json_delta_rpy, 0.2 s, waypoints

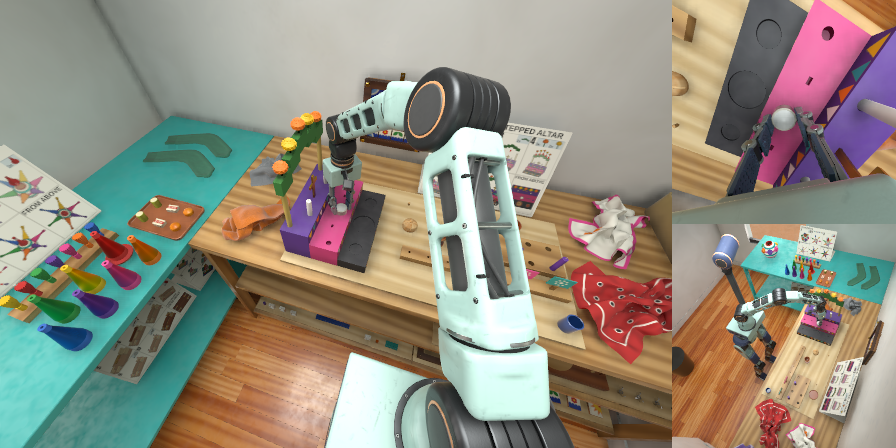R 540 313 118, 0 0 -100, -67 74 0, 39. Base. Camera -9 157 751, 59 19 -79, 30 -95 0

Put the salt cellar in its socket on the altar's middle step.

{"arm": {"position": {"x": 0.1, "y": 0.1, "z": -1.1}, "rotation": {"roll": 0.1, "pitch": 0.0, "yaw": 0.0}, "grip": 0.50}, "base": {"forward": 0.0, "left": -0.1, "turn_left": 0.0}}
